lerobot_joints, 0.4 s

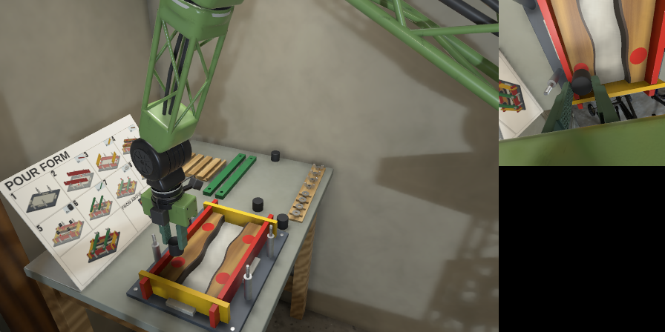R joints -15 56 99 0 25 79, 867 217 104, 0 0 -100, -90 -44 0, 32. Torso joints 862. Base. Camera 308 463 663, 66 -55 -51, -65 -76 0
{"j1.pos": -15.0, "j2.pos": 56.4, "j3.pos": 98.9, "j4.pos": 0.2, "j5.pos": 24.5, "j6.pos": 78.9, "grip.pos": 31, "t1.pos": 861.6, "forward.pos": 0.0, "left.pos": 0.0, "turn_left.pos": 0.0}

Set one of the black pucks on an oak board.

{"j1.pos": -15.0, "j2.pos": 58.4, "j3.pos": 98.5, "j4.pos": 0.2, "j5.pos": 22.9, "j6.pos": 78.8, "grip.pos": 0, "t1.pos": 861.6, "forward.pos": 0.1, "left.pos": 0.0, "turn_left.pos": 0.0}
